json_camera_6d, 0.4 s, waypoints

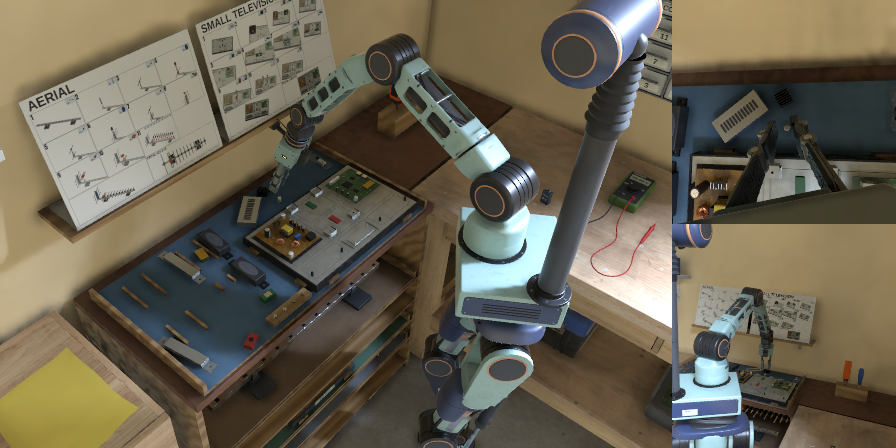R -166 -118 1931, -33 58 75, 45 -60 66, 25. Base. Camera 1299, 1 -74 -68
{"arm": {"position": [-0.166, -0.118, 1.931], "rotation": [-0.833, -0.550, 0.063, 0.447, -0.601, 0.663], "gripper": 0.025}, "base": [0.000, 0.000, 0.000]}

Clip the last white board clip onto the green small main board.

{"arm": {"position": [-0.165, -0.088, 1.958], "rotation": [-0.839, -0.541, 0.064, 0.439, -0.601, 0.668], "gripper": 0.025}, "base": [0.000, 0.000, 0.000]}
